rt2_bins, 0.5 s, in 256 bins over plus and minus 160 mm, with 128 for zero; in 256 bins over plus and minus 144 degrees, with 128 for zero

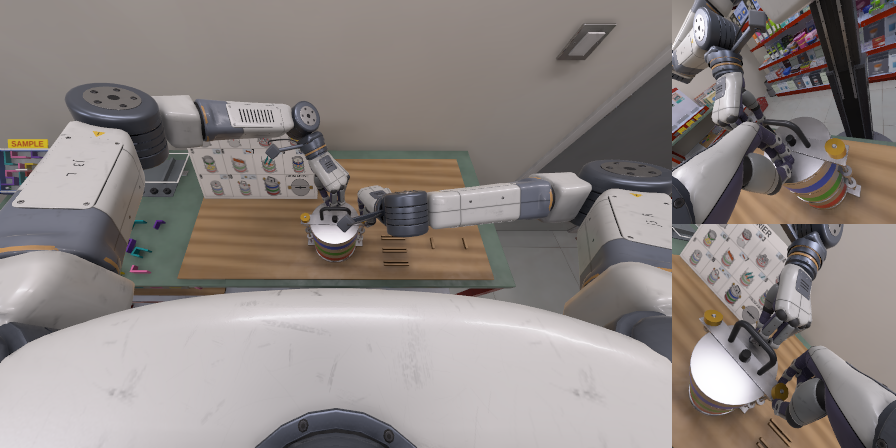R 397 -77 193, 0 1 -100, 97 25 0, 9, tips 13 29 124, 17 62 125, 6 45 63, -10 43 56, -22 42 51. L 443 18 184, -21 -2 -98, 69 70 -16, 0, tips 16 -47 120, 23 -54 124, 6 -51 121, -10 -43 56, -22 -41 51. Base. Head 0 63. Camera 109 0 718, 46 0 -89, 0 -100 0

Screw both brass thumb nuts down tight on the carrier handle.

0 128 128 128 128 128 120 255 128 128 128 128 128 128 128 128 128 128 128 128 128 128 128 128 128 128 128 128 128 255 128 128 128 128 128 128 128 128 128 128 128 128 128 128 128 128 128 128 128 128
